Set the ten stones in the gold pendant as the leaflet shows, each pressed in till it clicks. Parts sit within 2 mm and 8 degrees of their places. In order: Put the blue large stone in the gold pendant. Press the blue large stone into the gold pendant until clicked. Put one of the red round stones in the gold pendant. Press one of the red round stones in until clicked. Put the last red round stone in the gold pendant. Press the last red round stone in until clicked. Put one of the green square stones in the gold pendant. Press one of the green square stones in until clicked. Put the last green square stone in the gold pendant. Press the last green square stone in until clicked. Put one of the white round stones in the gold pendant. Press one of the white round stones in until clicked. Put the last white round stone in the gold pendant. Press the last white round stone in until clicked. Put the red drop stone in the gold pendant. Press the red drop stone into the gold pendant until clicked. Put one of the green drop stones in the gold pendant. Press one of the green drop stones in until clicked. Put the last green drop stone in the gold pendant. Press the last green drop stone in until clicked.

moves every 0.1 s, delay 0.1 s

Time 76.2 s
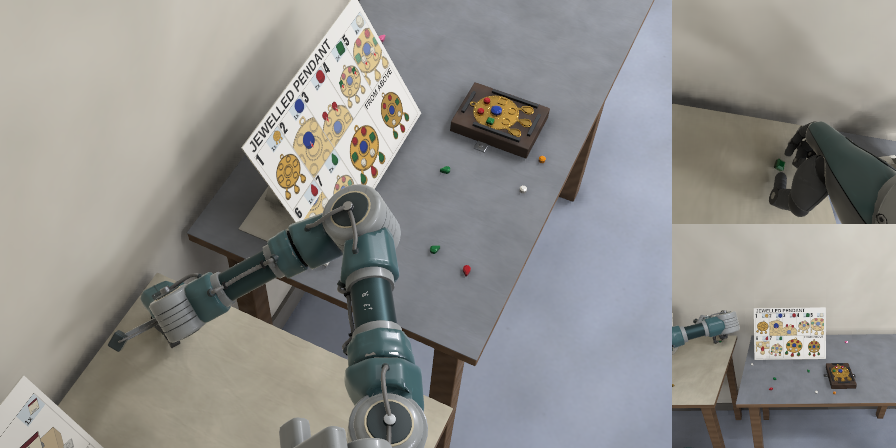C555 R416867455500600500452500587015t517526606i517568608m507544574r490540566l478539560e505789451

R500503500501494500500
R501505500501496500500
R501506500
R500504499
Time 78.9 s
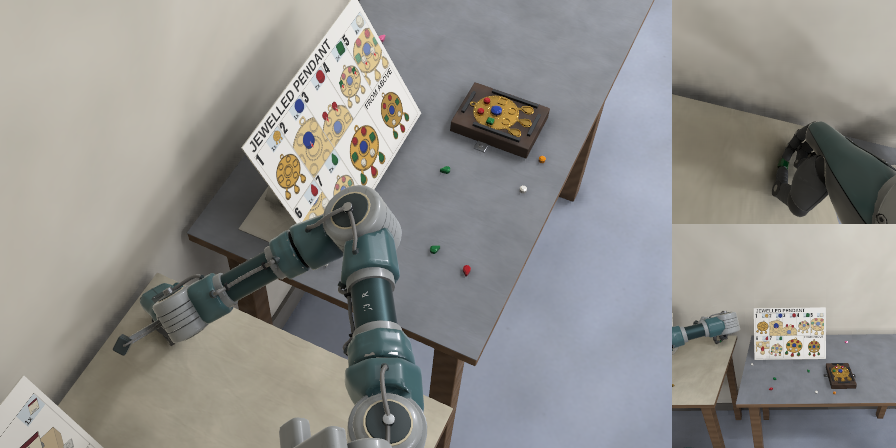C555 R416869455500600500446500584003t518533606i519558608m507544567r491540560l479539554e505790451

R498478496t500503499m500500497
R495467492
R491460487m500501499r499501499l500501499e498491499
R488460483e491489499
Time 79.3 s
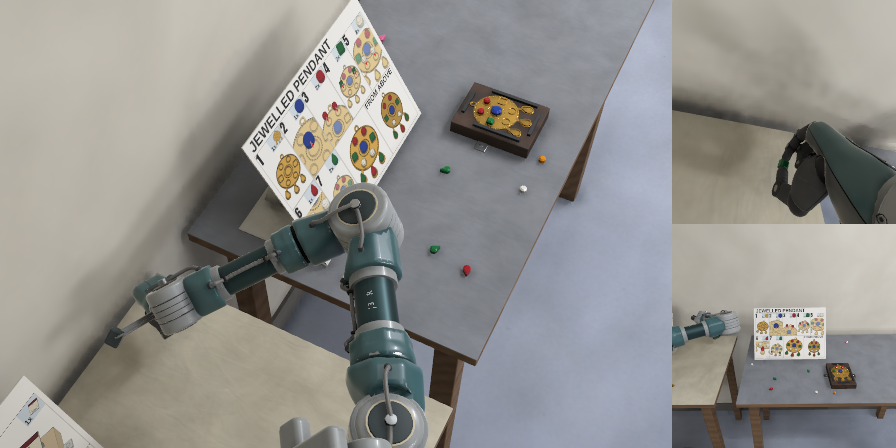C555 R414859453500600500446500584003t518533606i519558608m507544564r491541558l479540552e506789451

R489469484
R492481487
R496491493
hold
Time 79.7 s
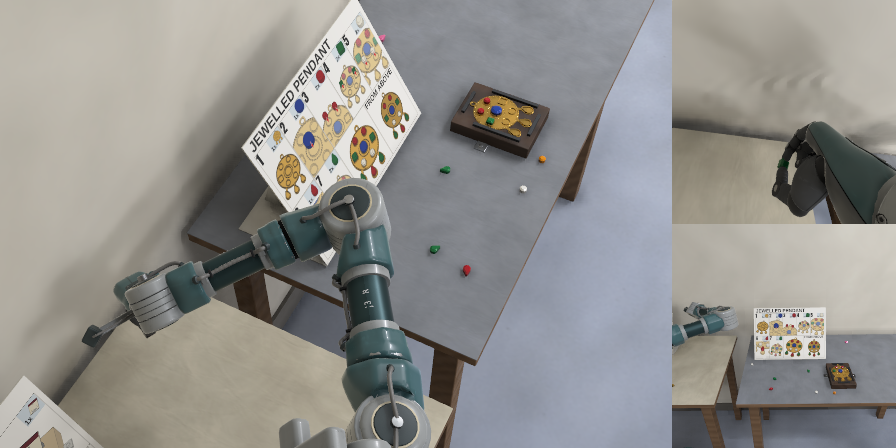C555 R410848447500600500446500584003t518533606i519558608m507545564r490541557l479541552e502785451

hold
hold
B499500500
B492500500
B480500500
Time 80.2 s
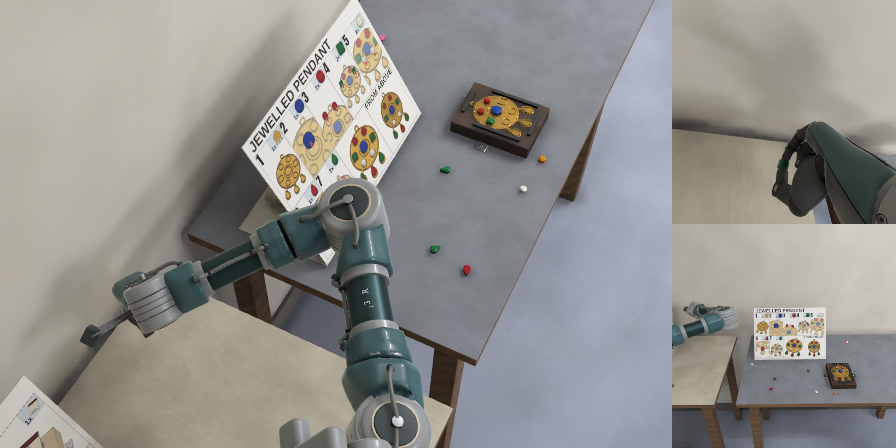C555 R410847446500600500446500584003t518533606i519558608m507545564r490541557l479541552e502785451

B466500500
B455500500
B446500500
B441500500
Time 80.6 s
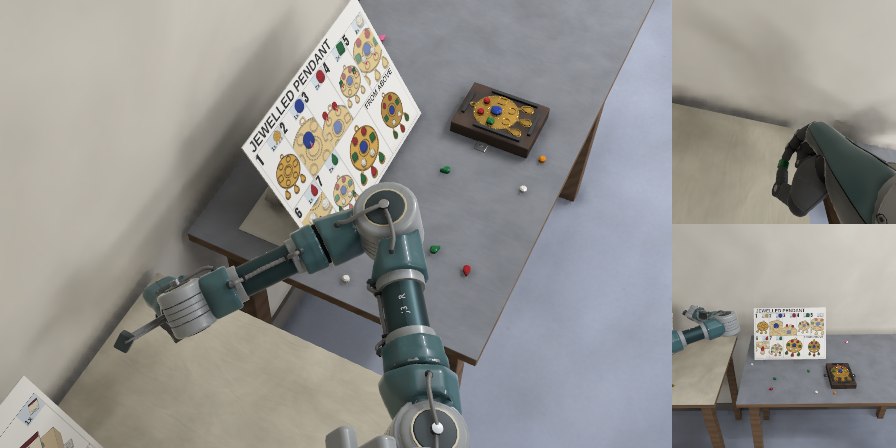C555 R423847444500600500446500584003t518533607i519558608m507545564r490541557l479541552e515785448

B440500500
B443500500
B449500500
B457500500
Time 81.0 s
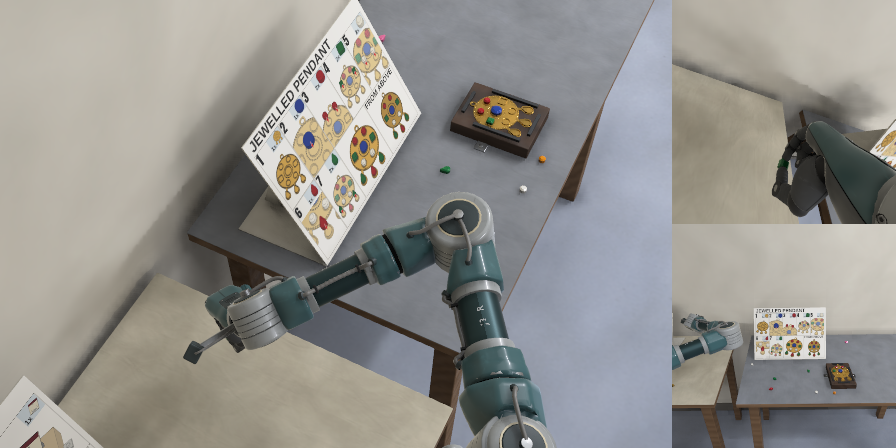C555 R451847438500600500446500584003t518533607i519558608m507545564r490541557l479541552e540785443

B469500500
B482500500
hold
B500497498
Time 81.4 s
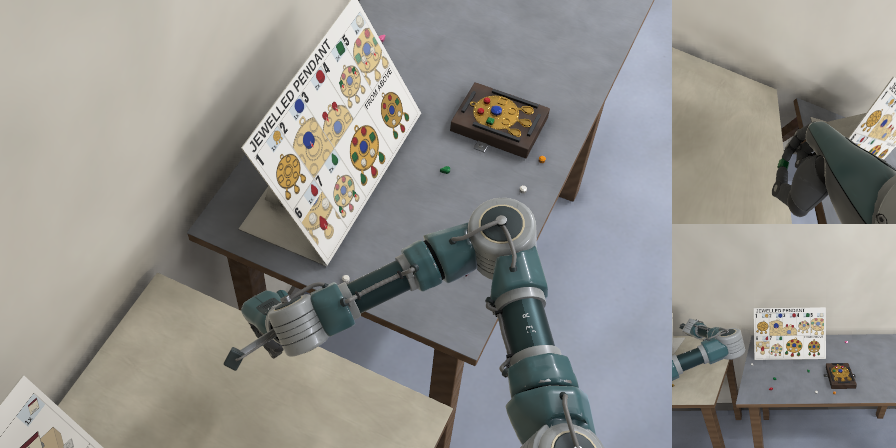C555 R464847436500600500446500584003t518533607i519558608m507545564r490541557l479541552e554785440

B501492496
B499487493
B498483491
B497479488
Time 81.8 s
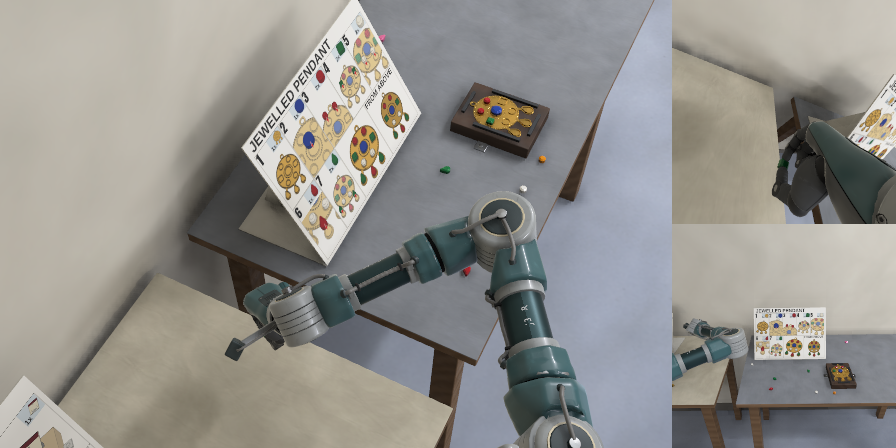C555 R465847441500600500447500585003t518533607i519558608m507545564r490541557l479541552e556785443

B497475486
B496471485
B496467483
B496464481
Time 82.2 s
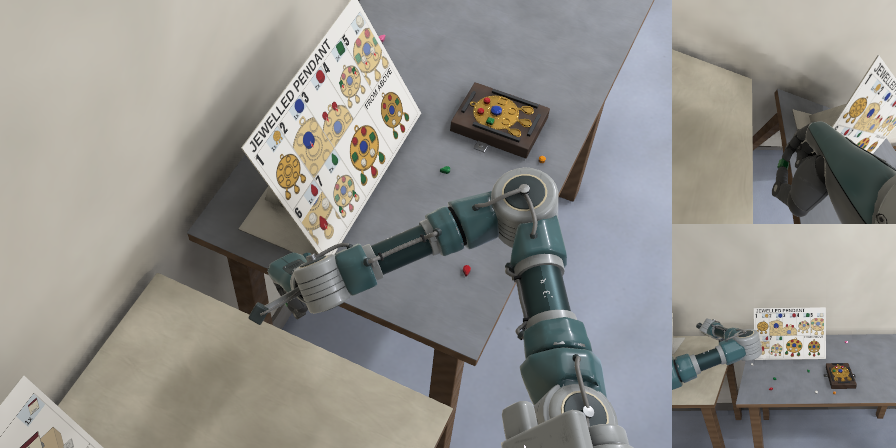C555 R473847454500600500451500587003t518533607i519558608m507545564r490541557l479541552e565785454

B496461479
B495458478
B495456476
B494454475
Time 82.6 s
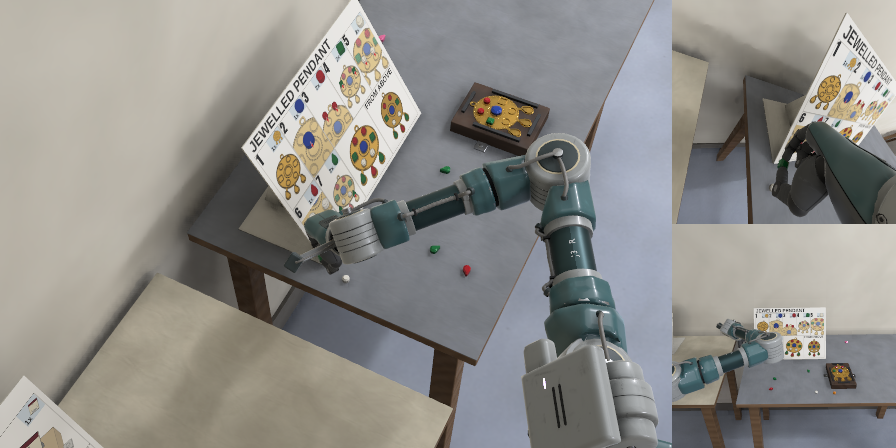C555 R490847479500600500457500590003t518533607i519558608m507545564r490541557l479541552e580785470

B494452474
B494451473
B494450473
B494449473
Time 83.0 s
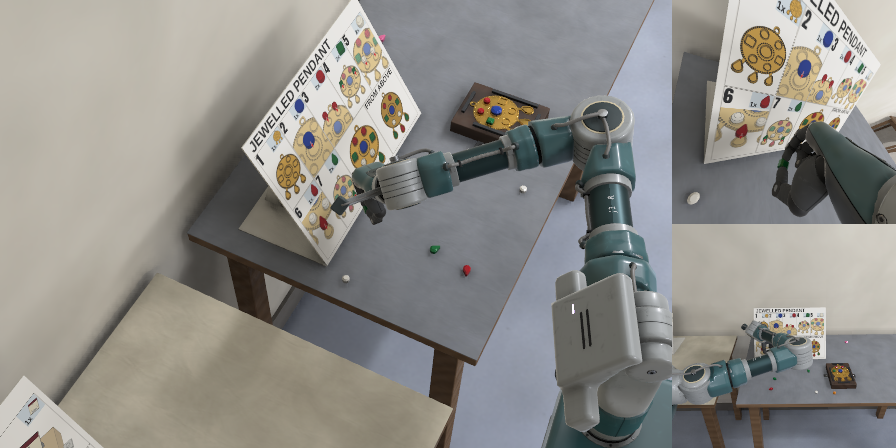C555 R511847506500600500464500593003t518533607i519558608m507545564r490541557l479541552e599785489

B494449473
B494449472
B494449473
B494450473
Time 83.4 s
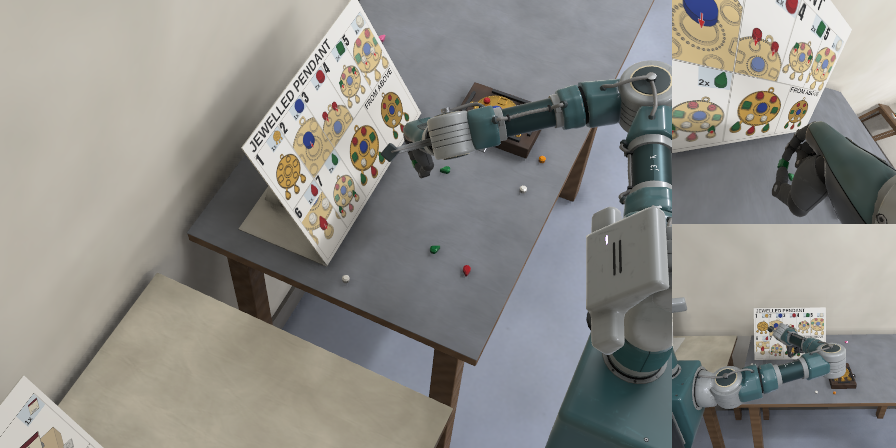C555 R534847531500600500472500596003t518533607i519558608m507545564r490541557l479541552e621785507

B494452474
B494454475
B495456477
B496459478
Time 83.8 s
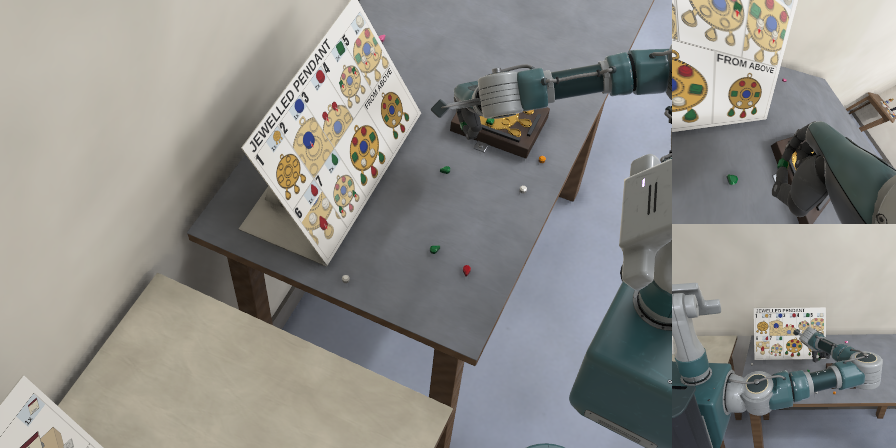C555 R559847553500600500480500598003t518533607i519558608m507545564r490541557l479541552e644785523

B496462479
B496464481
B496467483
B497471485
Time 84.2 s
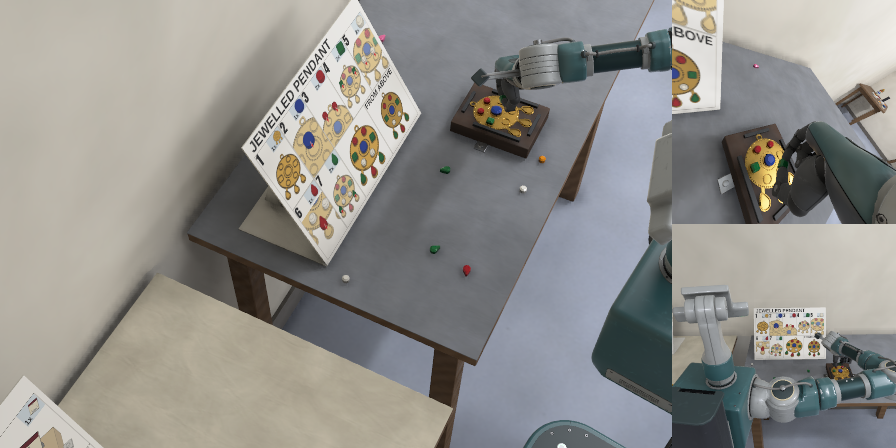C555 R576847568500600500485500599003t518533607i519558608m507545564r490541557l479541552e662785534

Rt499502499i501495497r500501500 B497476486
B498480489
R500499498 B498484491
B499488494
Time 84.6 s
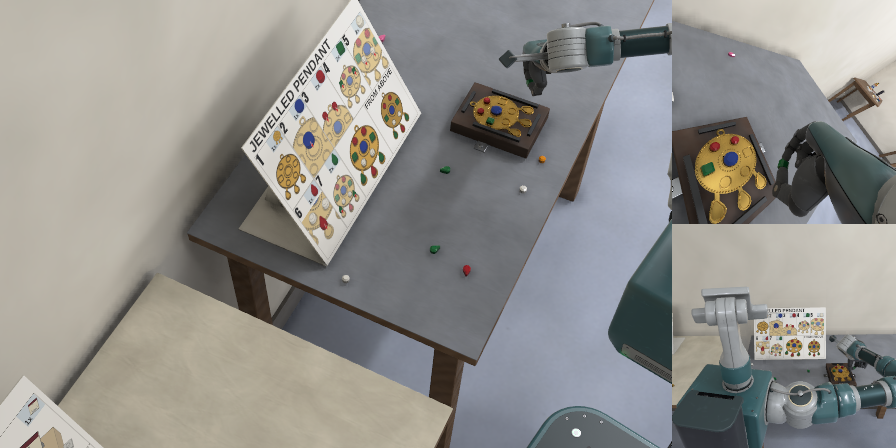C555 R592847579500600500490500599003t517533607i519558608m507545564r490542557l479541552e675785541

B499492496
hold
hold
hold
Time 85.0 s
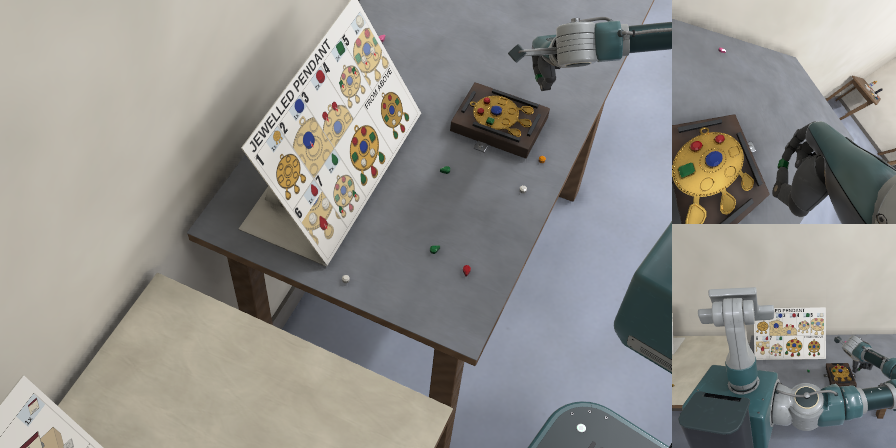C555 R596847581500600500491500600003t517533607i519558608m507545564r490542557l479541552e679785543

R498496499500497500500
R496493499500493500500
R493493499500488500500
R490494499500484500500
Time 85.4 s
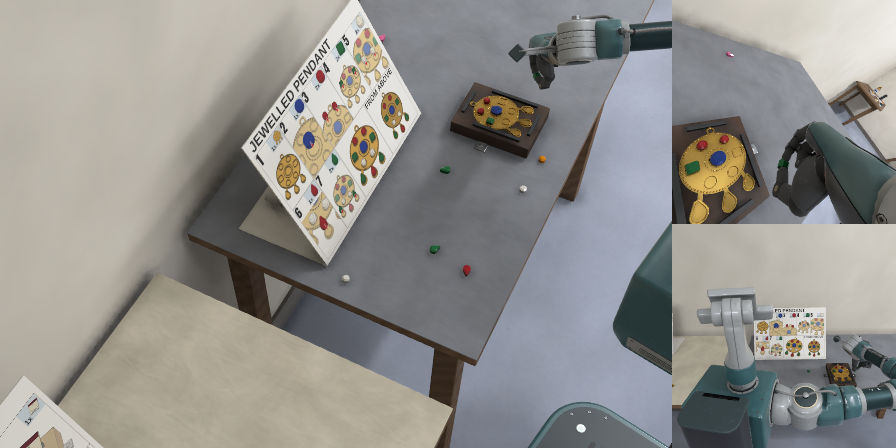C555 R594845581500600500483500599003t517533607i519558608m507545564r490542557l479541552e680785542

R486497499500479500500
R483500499500475501500
R482503499500473501500
R482506498500473500500
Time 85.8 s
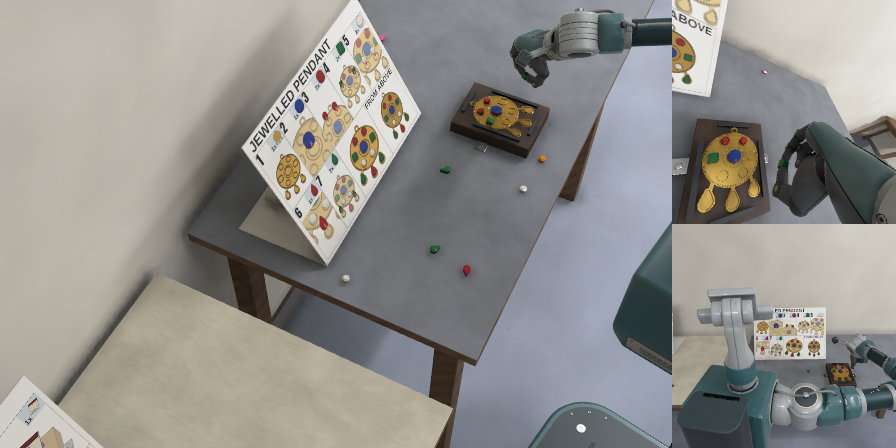C555 R588845581500600500452500588003t517533607i519558608m507545564r490542557l479541552e680785542

R482511498500473500500
R483515499500474501500
R486521499500478501500e489500504
R490523498500483501500
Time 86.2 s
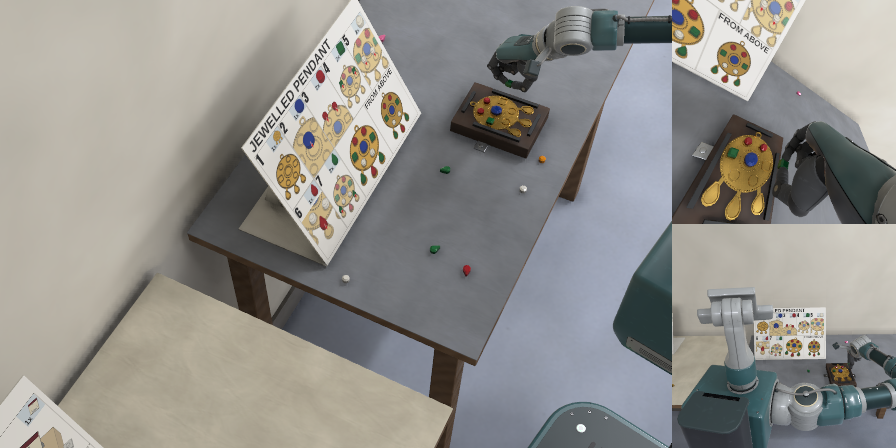C555 R580851581500600500422500562003t517533607i519558608m507545564r490542557l479541552e678786543

R494519498500490500500
R498515498500496500500
R499508498
R500503498
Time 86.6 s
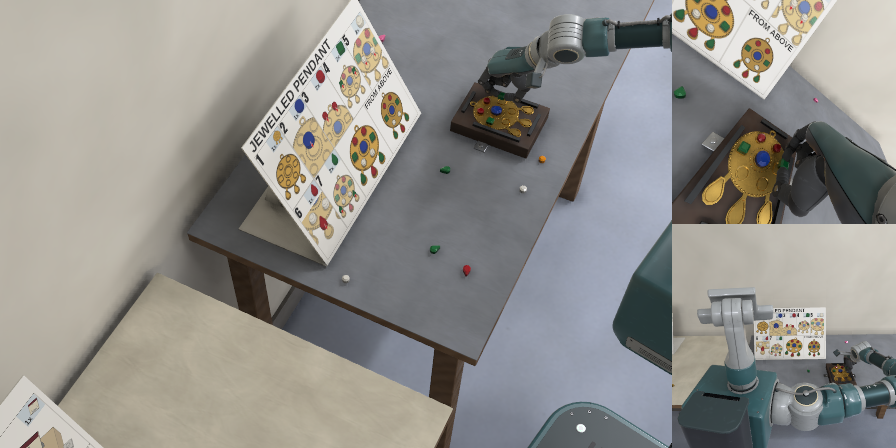C555 R578859580500600500414500552003t517533607i519558608m507545564r490542557l479541552e674787544

hold
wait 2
R501501499
R503502500
hold
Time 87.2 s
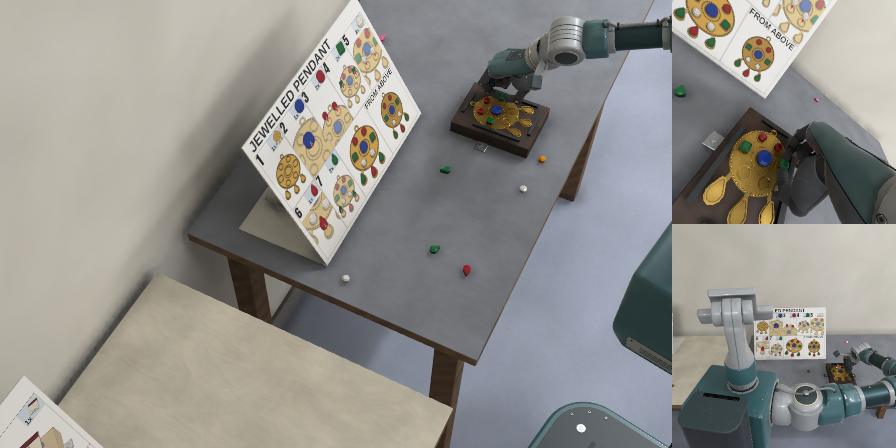C555 R578859580500600500414500552003t517533607i519558608m507545564r490542557l479541552e674787544

R501501499
R500502498
R500503498
hold
